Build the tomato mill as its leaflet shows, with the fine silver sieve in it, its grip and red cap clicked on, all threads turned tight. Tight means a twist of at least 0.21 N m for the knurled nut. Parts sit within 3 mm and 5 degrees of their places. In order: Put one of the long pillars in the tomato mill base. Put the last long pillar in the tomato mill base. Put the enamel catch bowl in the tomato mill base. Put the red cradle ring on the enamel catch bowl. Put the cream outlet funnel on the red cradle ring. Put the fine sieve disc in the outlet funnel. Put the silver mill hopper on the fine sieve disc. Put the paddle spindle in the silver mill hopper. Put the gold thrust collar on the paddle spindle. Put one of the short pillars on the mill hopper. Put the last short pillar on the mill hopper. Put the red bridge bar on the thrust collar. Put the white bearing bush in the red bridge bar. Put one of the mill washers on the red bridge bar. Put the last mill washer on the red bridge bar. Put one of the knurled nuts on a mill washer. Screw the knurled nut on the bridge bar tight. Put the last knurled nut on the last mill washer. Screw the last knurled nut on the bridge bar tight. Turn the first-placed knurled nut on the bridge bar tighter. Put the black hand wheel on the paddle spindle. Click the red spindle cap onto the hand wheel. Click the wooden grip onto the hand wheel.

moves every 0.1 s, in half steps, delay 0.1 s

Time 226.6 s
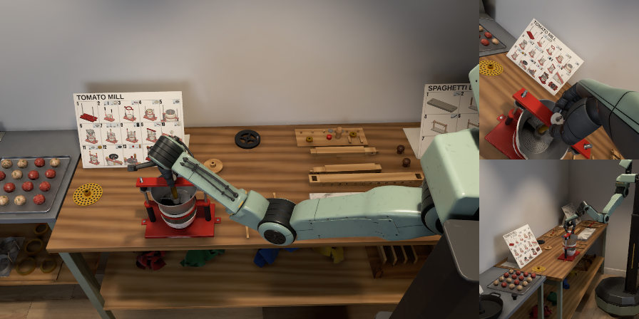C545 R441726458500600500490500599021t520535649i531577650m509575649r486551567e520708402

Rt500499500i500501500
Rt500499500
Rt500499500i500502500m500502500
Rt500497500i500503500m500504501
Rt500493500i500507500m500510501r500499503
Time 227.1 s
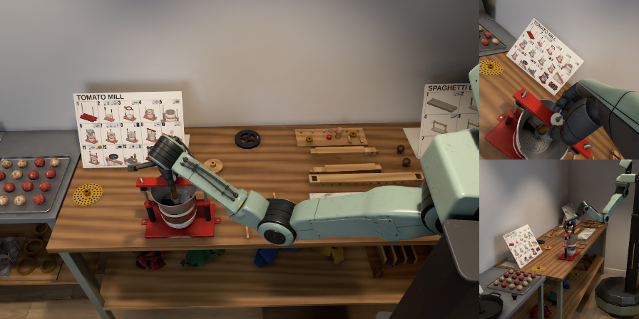C545 R441726458500600500490500599025t520533649i531578650m508575648r486551567e520708401

Rt500491499i500509500m500515501r500497507
Rm500517502r500497509
Rt499496500i500504500m500508501r500498508
Rm500500501r500500505
R501496498m500497500r500500503
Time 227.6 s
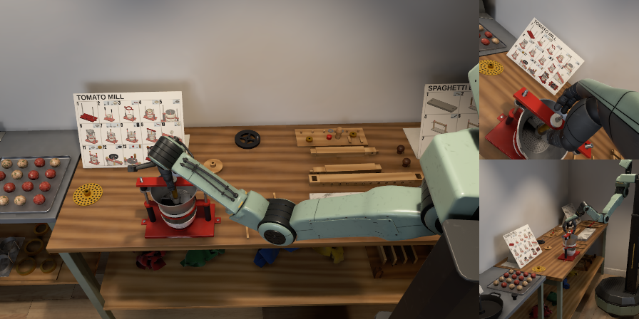C545 R441727458500600500490500599047t520523649i531588650m508592650r487548578e521708401

R500478500m500497500
R500458500r500500501
R500452500
R501458498
R500474500
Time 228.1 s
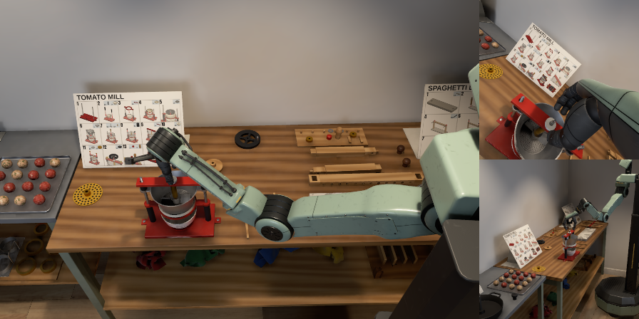C545 R441717458499600500490500599046t519523649i531588650m508589650r486548579e518704402

hold
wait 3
Rt500499500i500502501m500499499
Rt500492501i498511502m499488494
Rt500479502i495521502m498474476
Rt500473500i491529499m499467454
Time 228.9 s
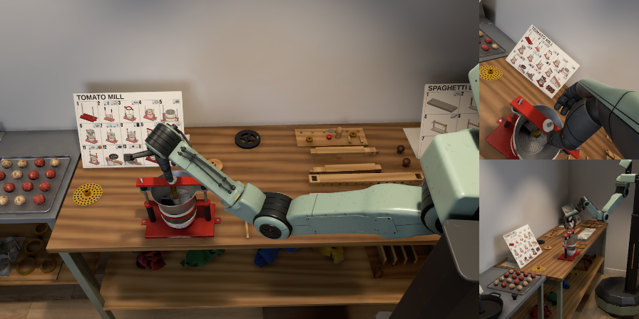C545 R441716458500600500490500599050t519519650i530595652m508582646r486548579e518703403

Rt501472497i492525497m501477448
Ri494516496m501490466
Rt500490498m501497488
Rm500500496
hold
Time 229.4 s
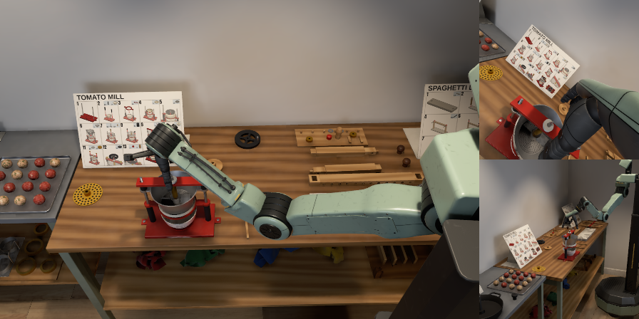C545 R441716458500600500490500599081t520487648i520624649m508552593r486548579e518703403

hold
hold
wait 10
R509484506t500508501i499497501
R521472513t500511501i499493501
R548486530498502499500t500513501i500490501
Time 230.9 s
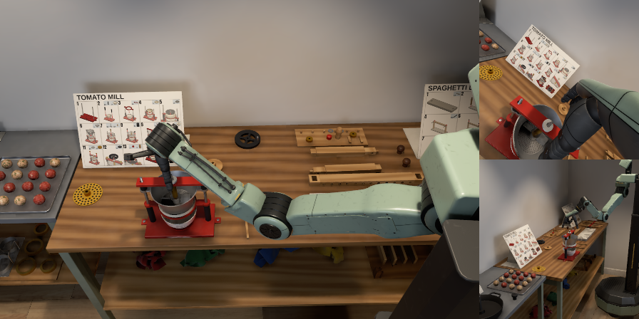C545 R441715458500600500490500599081t519488648i520623649m508553590r486548579e518703403

R576512548496502499500t500512500i500490500
R586524559496500499500t500511500i500494499
R588526559496500499500t500506500i500494499
R587526557496500499500t500506500i500496500
R585524556496500499500i500496500
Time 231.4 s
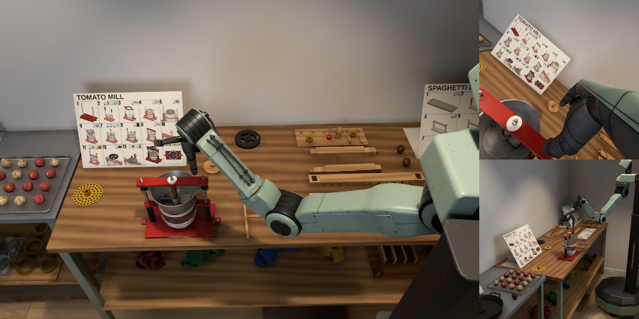C545 R463718472500600497490503600054t520507649i520608650m508553590r486548579e531715412

R585524556496500499500i500495500
R587526557496502499500
R587526557496502499500t500502500i500499500
R587526557496500499500t500507500i500496500m500500498r500500499
R587524557496500499500t500501500i500498500m500499500r500500501
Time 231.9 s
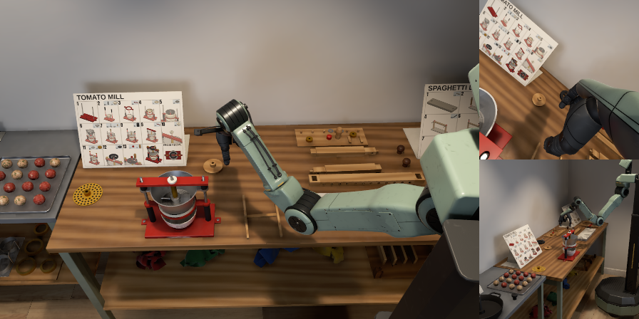C545 R487725488500600494491506599048t520511649i520603650m508553590r486548579e546723421

R587524557496502499500t500499500i500499500
R587526557496502499500m500500501r500500501
R586526559
R584524558498500499500
R585524556496500500500
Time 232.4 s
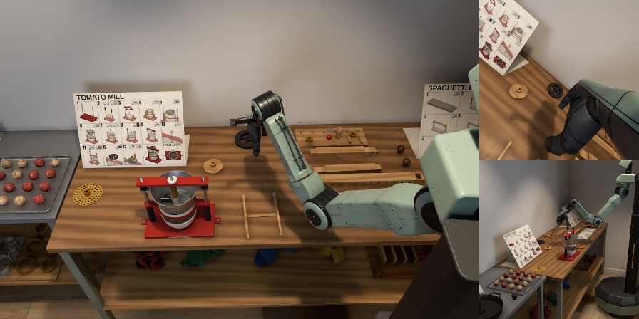C545 R512732503501600490491510599046t520511649i520601650m508552590r486548580e560727428

R587526557
R587526557498502499500
R587524557496502499500
R587524557
R585526556498500499500
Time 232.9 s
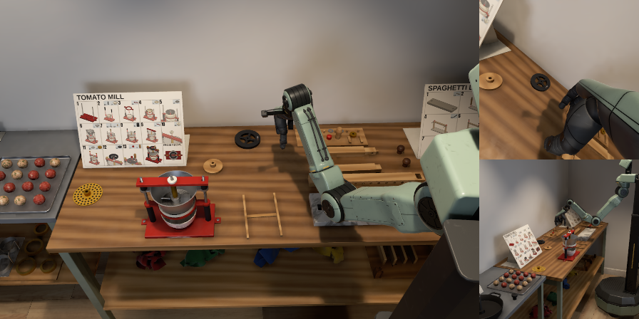C545 R537739519501599486492514599047t520511649i520601650m508553590r486548580e574728435

R585526556498500499500
R587524557498502499500
R587524557498502499500
R587524557498500499500
R587526557498500499500
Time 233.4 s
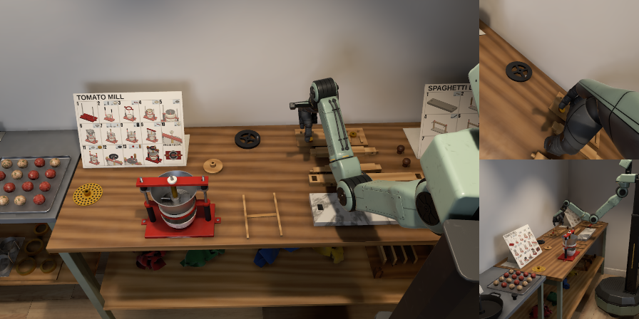C545 R561746535501599483492517598047t520511649i520601650m508553590r486548580e586725442

R585524556
R585524556498502499500
R584524558
R586524559498500499500
R585524556
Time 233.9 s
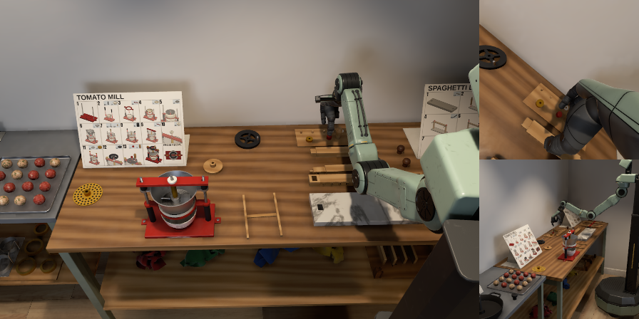C545 R585754550502598479493521598047t520511649i520601650m508553590r486548580e597715452

R581524555500502500500
R568530545500502500500
R554536537
R537542526501500498500
R518542514
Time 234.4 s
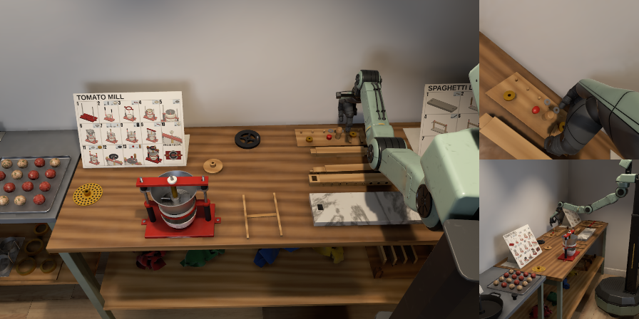C545 R605763562501597477493523597047t520511649i520601650m508553590r486548580e606701462

R504532506
R497516501
R497504501
hold
hold
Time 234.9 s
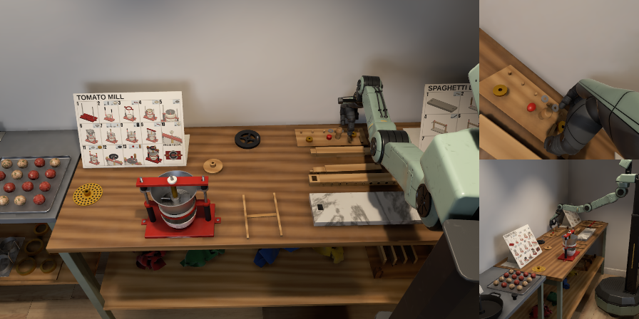C545 R606768564502597477493523597047t520511649i520601650m508553590r486548580e606701462

hold
hold
hold
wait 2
R499518502
R497534501
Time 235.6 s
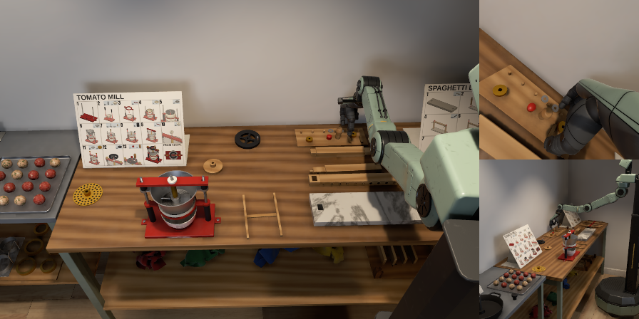C545 R606770564502597477493523597047t520511649i520601650m508553590r486548580e606700462

R497534501502500501500
R499528502
R500520500
R500510500
R500506500
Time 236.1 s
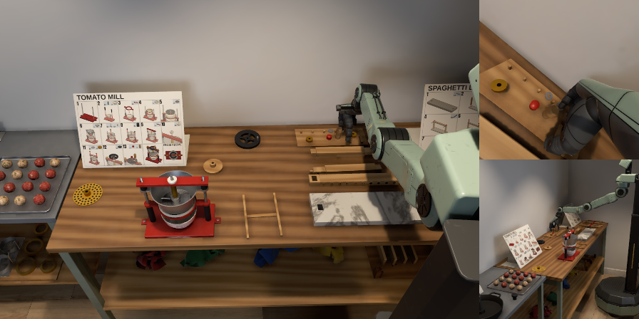C545 R606777564501598478493522597047t520511649i520601650m508553590r486548580e606699463

hold
R501504496
R502504490
R502504484i500501500
R504504480
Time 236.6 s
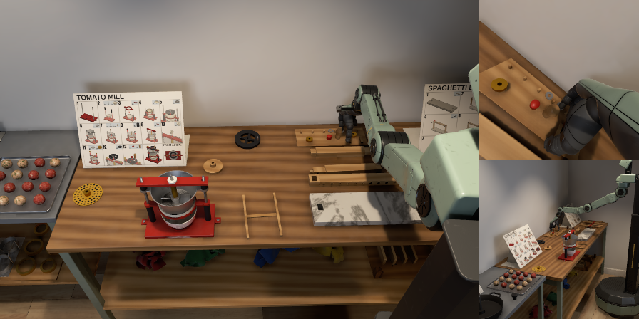C545 R606777563502598479493521597047t520511649i519602650m508553590r486548580e606701462

R504504480
R504504480
R502504484i500499500
R502504490
R500500494i500498500
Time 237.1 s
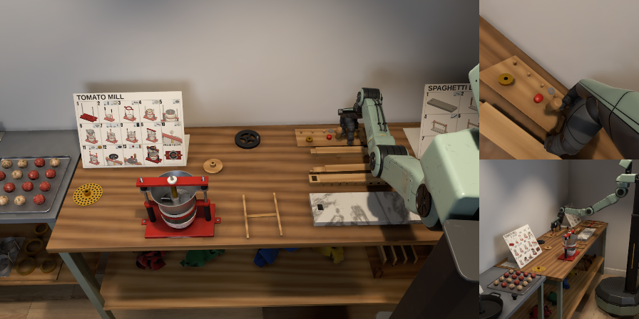C545 R606777559502598479493521598047t520511649i519603650m508553590r486548580e606710456

R501494498
R497482507
R493472519
R482472523500504496500
R469480522499508491500i500501500
